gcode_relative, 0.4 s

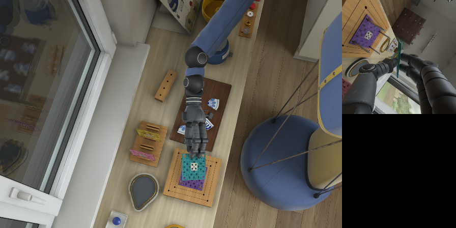R 539 229 180, -14 95 -26, -50 16 85, 0, tips 0 -12 176, 15 10 177, -15 10 178. Camera 506 577 1625, 9 -32 -94, -99 -15 -5

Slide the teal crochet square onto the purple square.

G91 G1 X-10.3 Y10.2 Z-32.9 A1.9 B21.4 C-14.7 S0.0
